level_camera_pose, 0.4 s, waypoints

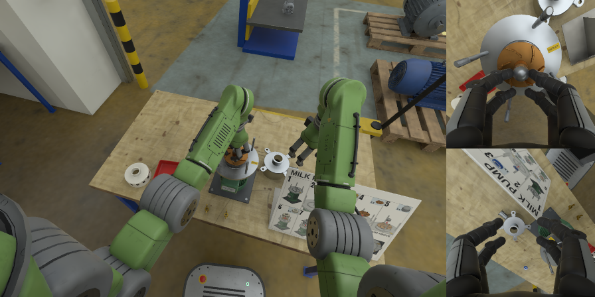R 273 587 371, 0 100 0, -88 0 -48, 54, tips 18 -35 147, 18 35 147, -18 35 146, -18 -35 147. L 36 649 421, 0 100 0, 71 0 -70, 21, tips 19 19 146, 18 -19 146, -18 -15 145, -18 15 145. Base. Head 6 56. Camera 1652, 0 83 56, 100 0 0
R568647343500600500412500452054t500500500i500500500m500500500r500500500 L509662355500600500571500430021t500500500i500500500m500500500r500500500 B500500500 E500500

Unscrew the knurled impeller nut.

R569647343500600500412500453054r500499500 L512662354500600500600500496003t500468482i500543472m500538476r500462476
